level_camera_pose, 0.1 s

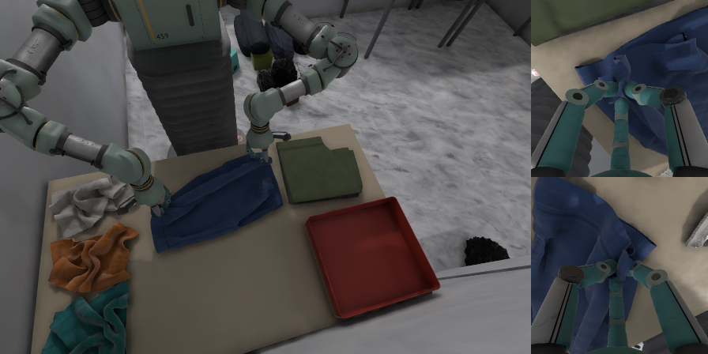R -307 834 290, 3 99 -12, -38 13 92, 4, tips 0 -11 145, 5 4 147, -13 2 146. L 22 829 490, 4 99 -13, 40 -14 -90, 6, tips 0 14 144, 9 -3 146, -9 -2 144. Base. Camera 897, 4 90 44, 100 -5 0
R423709323503599488462513592004t500500500i500500500m500500500 L505707373504599487540486410006t500500500i500500500m500500500 B500500500

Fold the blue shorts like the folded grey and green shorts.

R423707323501600495460505592029t500523485i469480470m534487475 L505706373502600495542494409020t500479487i469516474m529513477
